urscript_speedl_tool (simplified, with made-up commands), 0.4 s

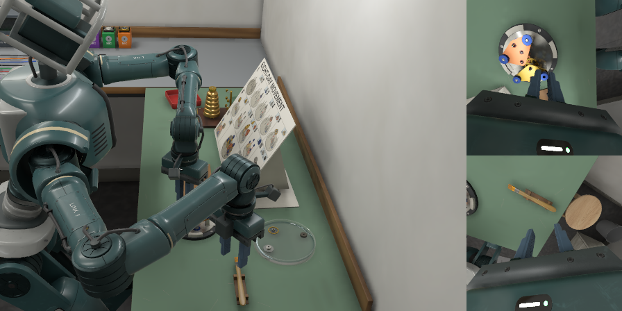R 43 794 833, 0 100 0, 70 0 -71, 40. L -83 874 1122, -1 100 0, -89 -1 45, 14. Base. Camera 935, 3 55 84, 100 -5 0

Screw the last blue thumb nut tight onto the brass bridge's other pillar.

right: speedl(in_tool([0.000, 0.000, 0.000, 0.00, 0.00, 0.00]), a=5)
right: rq_move(163)
left: speedl(in_tool([0.000, 0.000, 0.010, 0.00, 0.00, 0.00]), a=5)
left: rq_move(239)
set_base([0.000, 0.000, 0.000])
